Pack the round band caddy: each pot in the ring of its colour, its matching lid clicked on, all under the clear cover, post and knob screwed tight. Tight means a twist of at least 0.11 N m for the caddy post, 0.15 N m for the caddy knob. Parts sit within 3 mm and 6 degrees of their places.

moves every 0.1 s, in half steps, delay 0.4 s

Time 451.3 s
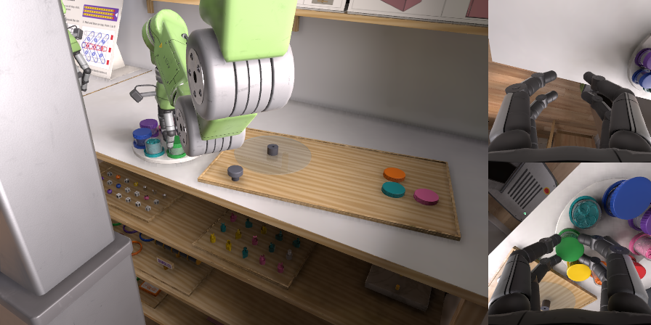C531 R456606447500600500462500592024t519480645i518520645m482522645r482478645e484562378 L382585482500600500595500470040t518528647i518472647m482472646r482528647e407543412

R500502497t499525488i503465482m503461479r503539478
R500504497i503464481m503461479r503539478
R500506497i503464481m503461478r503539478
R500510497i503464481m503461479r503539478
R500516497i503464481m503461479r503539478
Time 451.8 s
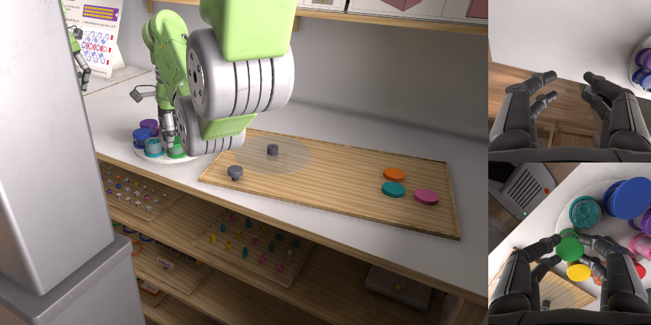C531 R456606447500600500462500592023t519481645i518520645m482522645r482479645e485562378 L382585482500600500595500470040t518528647i518472647m482472646r482528647e407543412

R502518496i503464482m503461480r503539479
R502516496i503465482m503462480r503539479
Ri503464482m503461480r503539479
Ri503465482m503462480r503539479
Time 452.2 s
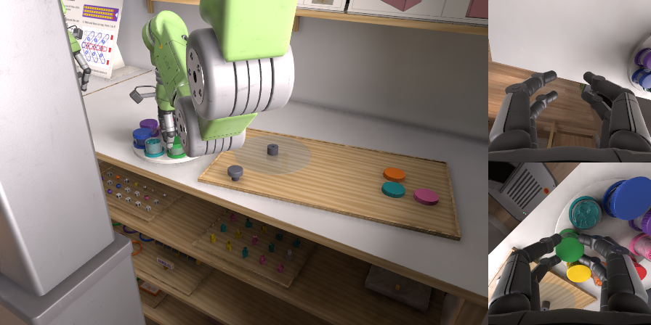C531 R456606447500600500462499592023t519481645i518520645m482522645r482479645e484563378 L383585482500600500595500470040t518528647i518472647m482472646r482528647e407543412

Ri503465482m503462480r503539479
Rt499512495i502481493m502479492r502521492
R502508496t499500500i500499500m500499500r500501500
R502506496t500499500i500501500m500501500r500500501
R502504496t500499500i500501500m500501500r500499500
Rt500499500i500501500m500501500
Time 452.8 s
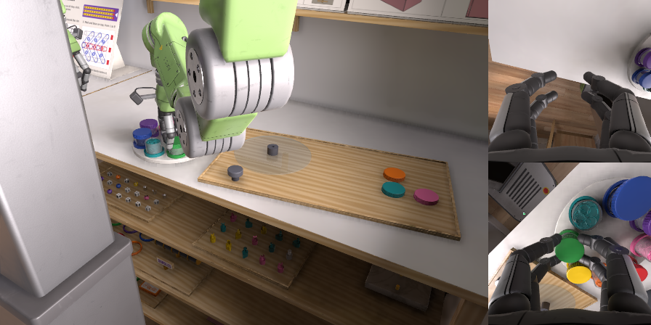C531 R456607448500600500462499592023t520481645i518520645m482522645r482478645e484563378 L382585482500600500595500470040t518528647i518472647m482472646r482528647e407543412

R503502498t500498500i500502500m500502500r500499500
R503498498t499490501i500510501m500509501r500492501
Rt499483502i500516501m500514501r500486501
R500492497t499486502m500510501r500488501
R500484497t499494500i500506500r500494500
